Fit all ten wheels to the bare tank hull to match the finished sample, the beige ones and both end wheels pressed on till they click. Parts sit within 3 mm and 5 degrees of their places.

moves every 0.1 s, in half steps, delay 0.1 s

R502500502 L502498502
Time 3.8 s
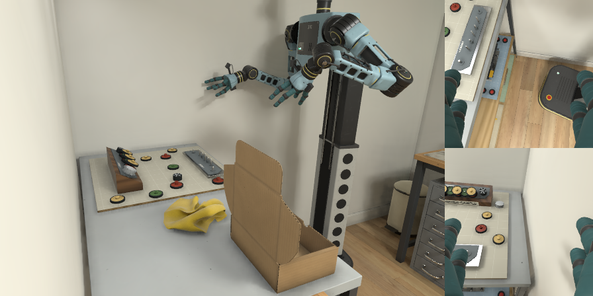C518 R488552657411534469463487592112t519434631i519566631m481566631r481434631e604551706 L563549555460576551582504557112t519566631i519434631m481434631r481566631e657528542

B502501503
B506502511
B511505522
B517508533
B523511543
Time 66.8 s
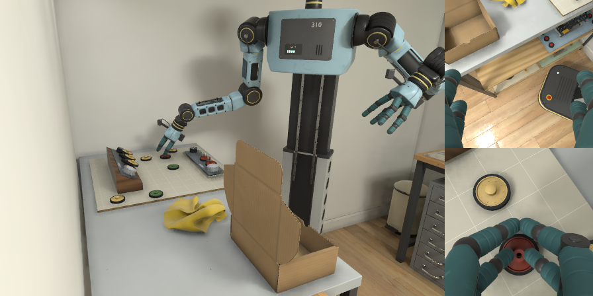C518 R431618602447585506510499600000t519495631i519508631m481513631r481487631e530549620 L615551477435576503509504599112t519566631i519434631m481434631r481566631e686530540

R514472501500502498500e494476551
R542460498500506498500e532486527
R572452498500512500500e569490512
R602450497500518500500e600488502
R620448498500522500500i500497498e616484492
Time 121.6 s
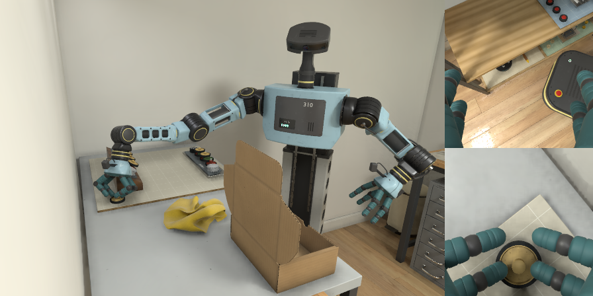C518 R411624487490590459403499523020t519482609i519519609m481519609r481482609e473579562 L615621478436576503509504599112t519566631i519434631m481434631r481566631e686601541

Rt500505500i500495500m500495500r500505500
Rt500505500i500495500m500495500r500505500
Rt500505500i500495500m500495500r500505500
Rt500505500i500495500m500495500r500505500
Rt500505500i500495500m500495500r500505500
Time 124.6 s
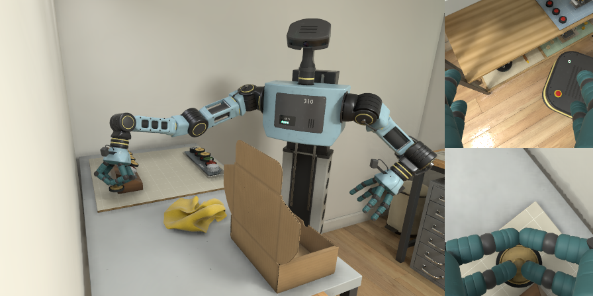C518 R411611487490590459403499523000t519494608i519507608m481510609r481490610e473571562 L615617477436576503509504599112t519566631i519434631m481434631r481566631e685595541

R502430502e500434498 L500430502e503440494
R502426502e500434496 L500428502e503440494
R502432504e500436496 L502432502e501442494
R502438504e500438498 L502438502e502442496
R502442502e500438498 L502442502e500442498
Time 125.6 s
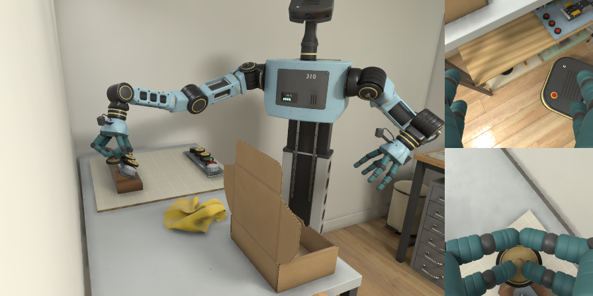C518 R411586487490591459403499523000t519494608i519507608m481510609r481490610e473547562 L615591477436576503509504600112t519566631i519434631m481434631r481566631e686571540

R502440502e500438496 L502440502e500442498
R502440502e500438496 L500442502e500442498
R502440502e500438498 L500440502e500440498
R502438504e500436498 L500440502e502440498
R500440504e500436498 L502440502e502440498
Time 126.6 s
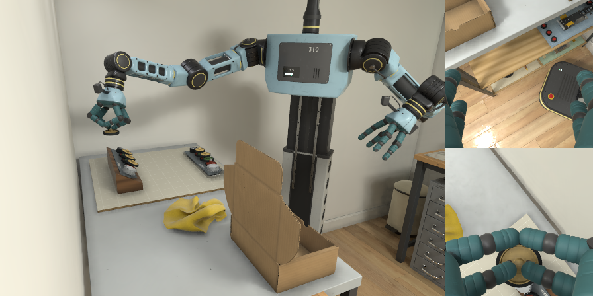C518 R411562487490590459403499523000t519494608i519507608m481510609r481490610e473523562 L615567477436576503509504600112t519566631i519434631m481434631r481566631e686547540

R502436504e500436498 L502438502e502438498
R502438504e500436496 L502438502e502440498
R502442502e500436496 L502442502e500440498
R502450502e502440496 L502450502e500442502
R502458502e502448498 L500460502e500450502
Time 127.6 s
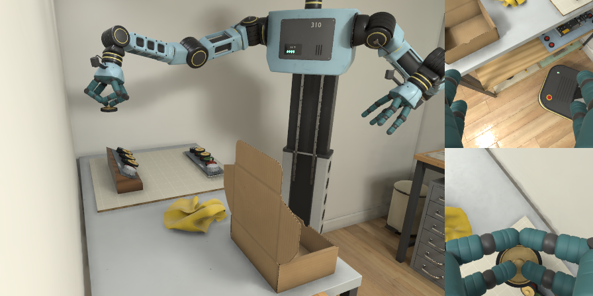C518 R411545488490590459403499523000t519494608i519507608m481510609r481490610e473507562 L615551477436576503509504600112t519566631i519434631m481434631r481566631e686530541

R502496502
hold
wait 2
R515508517
R531522534
R555540558500502500500
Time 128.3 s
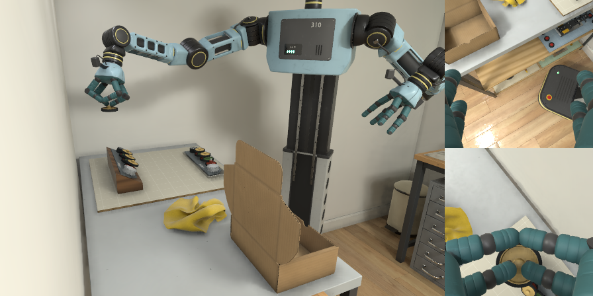C518 R413546489489590459403499523000t519494608i519507608m481510609r481490610e473511565 L615551477436576503509504600112t519566631i519434631m481434631r481566631e686530541

R573556576
R588564589500504498500
R594568594m500497498
R596570594502504496500
R594572594
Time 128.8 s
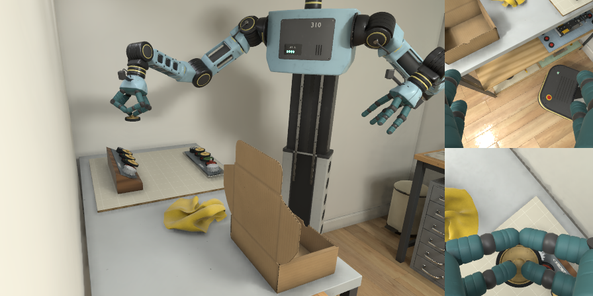C518 R429559505488590458403499526000t519494608i519507608m481510609r481490610e478530589 L615551477436576503509504599112t519566631i519434631m481434631r481566631e686530541

R594572592502504498500
R594572592502504498500
R594572594
R592572595502504498500
R592574595502504498500
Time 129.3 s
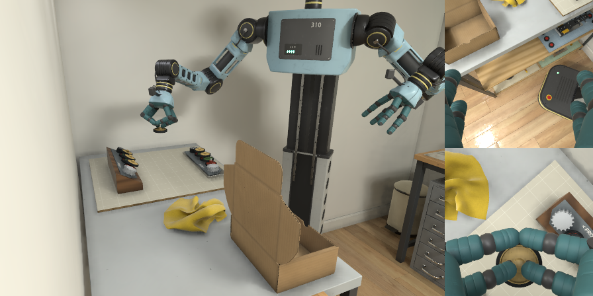C518 R448573523487590459404499528000t519494608i519507608m481510609r481490610e490539612 L615551477435576503509504599112t519566631i519434631m481434631r481566631e686530540

R592574593
R592574593502504498500
R592572593500504498500
R592572593500504498500e596482590
R590572593502504498500
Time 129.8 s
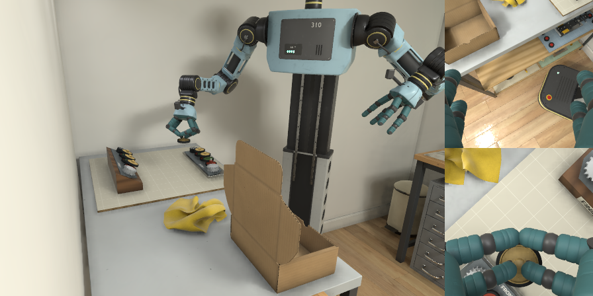C518 R466588541487590459405500531000t519494608i519507608m481510609r481490610e509540631 L615551477435576503509504599112t519566631i519434631m481434631r481566631e686530540

R590574593502504498500
R588574591502504498500 L500498502
R583574585500504500500
R575570576500504500500
R555560556
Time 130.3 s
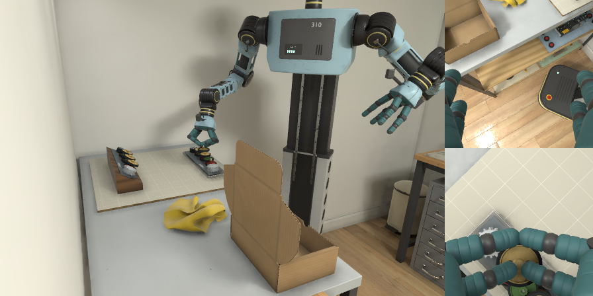C518 R483603559486591460406500534000t519494608i519507608m481510609r481491610e528533644 L615551478435576503509504599112t519566631i519434631m481434631r481566631e686530540

R535548533
R515532517
R504516506
hold
hold
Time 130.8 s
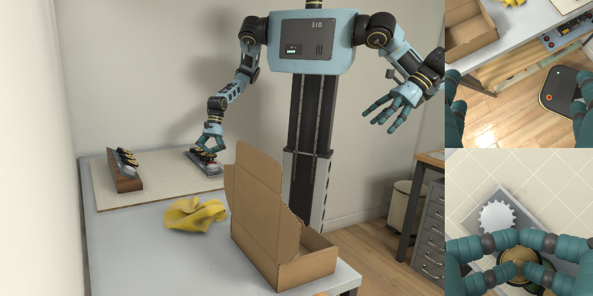C518 R488609563486591460406500534000t519494608i519507608m481510609r481491610e532531646 L615551477435576503509504599112t519566631i519434631m481434631r481566631e686530540

hold
hold
hold
R498500498
R496500498
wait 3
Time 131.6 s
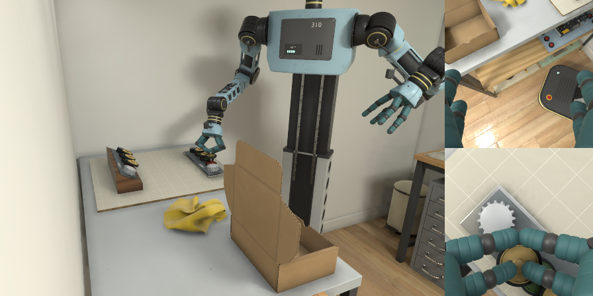C518 R487610563486591460406500534000t519494608i519507608m481510610r481490610e532532645 L615551478435576503509504599112t519566631i519434631m481434631r481566631e686530540

R500500500
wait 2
R500502502
R502506502
R502510504
R502514502
R500518502
R500520500
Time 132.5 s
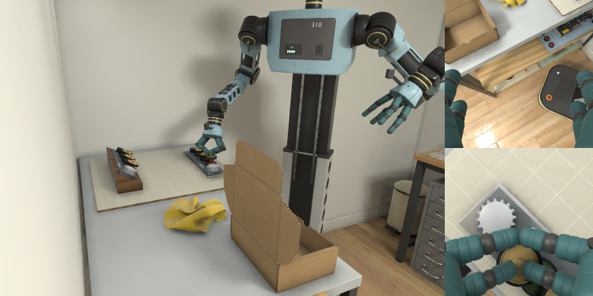C518 R488612563486591460406501534000t519494608i519507608m481510610r481490610e532532645 L615551478435576503509504599112t519566631i519434631m481434631r481566631e686530540

hold
R500508500
hold
hold
hold
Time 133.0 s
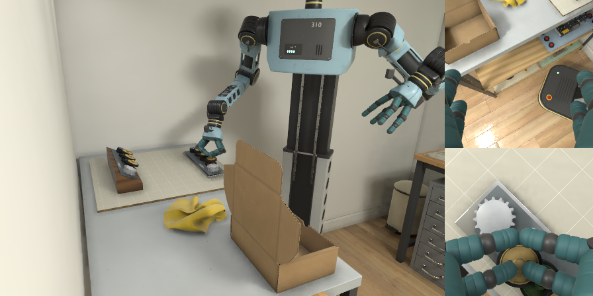C518 R488613563486591460406501534000t519494608i519507608m481510610r481490610e532533644 L615551478435576503509504599112t519566631i519434631m481434631r481566631e686530540

R500508500e492502499
R498514498
R498520498
R498522498
R498522498r500503499
hold
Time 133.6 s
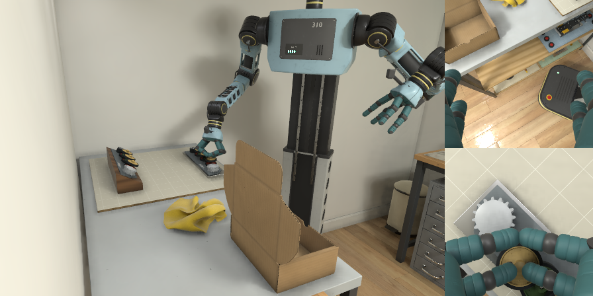C518 R488615563486591461406500534000t519494608i519507608m481511607r481491607e531533644 L616551478435576503509504599112t519566631i519434631m481434631r481566631e686530540

R500508500
R500500502
R500494502
R500492502
R500494502
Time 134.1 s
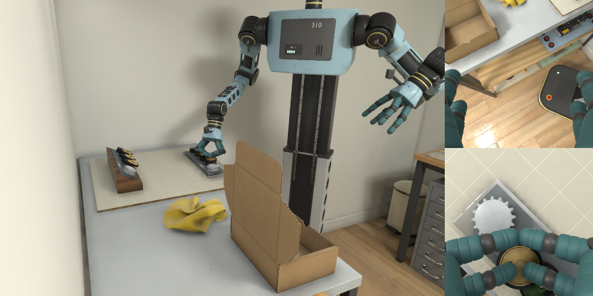C518 R488614563486591461406500534000t519494608i519507608m481510609r481490609e531533644 L615551477435576503509504600112t519566631i519434631m481434631r481566631e686530540

hold
Rm500496498
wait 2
Rt500499500i500500499m500497498r500502498
Rt500495501i500505500m500502499r500498499
Rt500490501i500509501m500507499r500493499
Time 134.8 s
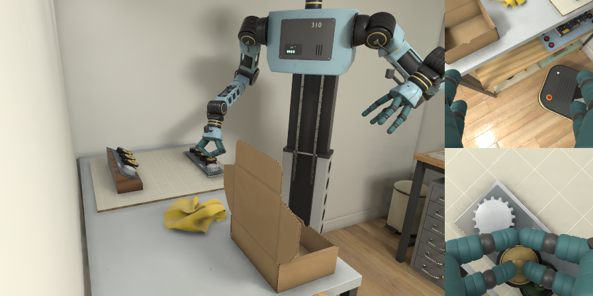C518 R488614563486591460406501534000t519492608i519508608m481510610r481490609e531533645 L615551478435576503509504599112t519566631i519434631m481434631r481566631e686530540

Rt500489501i500510501m500508500r500491500
Rt500493500
hold
hold
hold
R500490500
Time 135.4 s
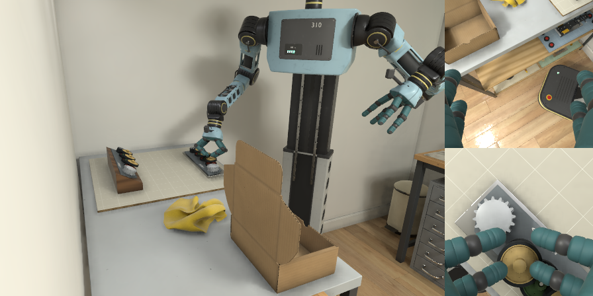C518 R488614563486591460406501534020t519482609i519518609m481518610r481481609e531533645 L615551478435576503509504599112t519566631i519434631m481434631r481566631e686530540

R500474500
R495448506t500491503i500509503m500509503r500491503
R483422515t500484508i500516508m500516508r500484508
R466408529
R446406545e485450535
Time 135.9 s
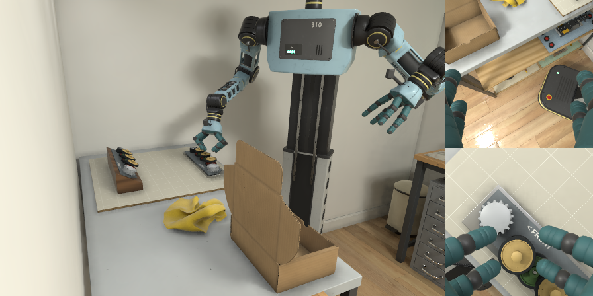C518 R486603565486591460406500535046t519468616i519530615m481530616r481469616e531528649 L615551477435576503509504599112t519566631i519434631m481434631r481566631e686530540

R429416558e502466524
R417426569e523488508
R414436573m500501500e533512491
R414442575e532530475 L500500500
R425448566e525540468
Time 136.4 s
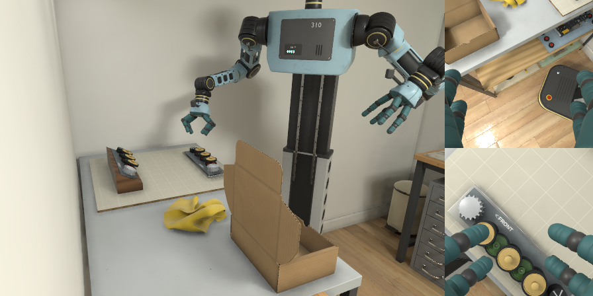C518 R470588578486591460406501534052t519466617i519534617m481534617r481466617e534525650 L615551478435576503509504599112t519566631i519434631m481434631r481566631e686530540

R442456551e517540466
R465466533e510530473
R481480518
hold
hold
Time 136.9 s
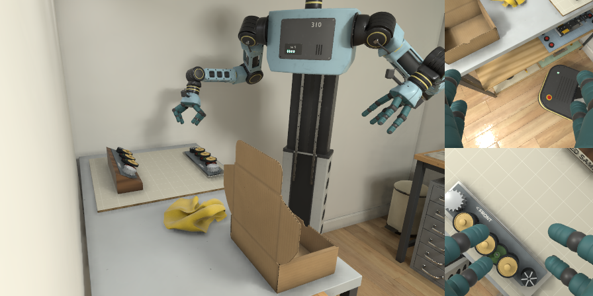C518 R463581585486591460406501534052t519466617i519534617m481534617r481466617e536531646 L615551478435576503509504599112t519566631i519434631m481434631r481566631e686530540

hold
hold
hold
hold
hold
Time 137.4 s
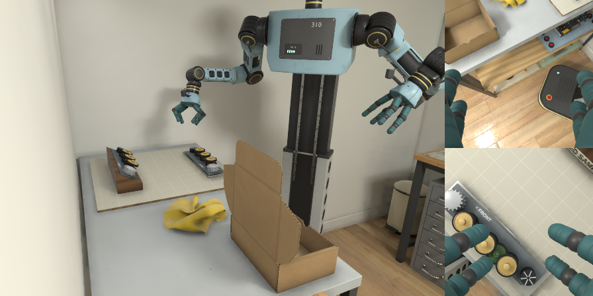C518 R463581585486591460406501534052t519466617i519534617m481534617r481466617e536531646 L615551478435576503509504599112t519566631i519434631m481434631r481566631e686530540

hold
hold
hold
hold
hold
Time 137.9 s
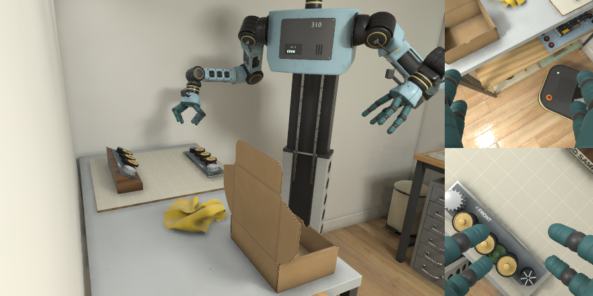C518 R463581585486591460406501534052t519466617i519534617m481534617r481466617e536531646 L615551478435576503509504599112t519566631i519434631m481434631r481566631e686530540

done
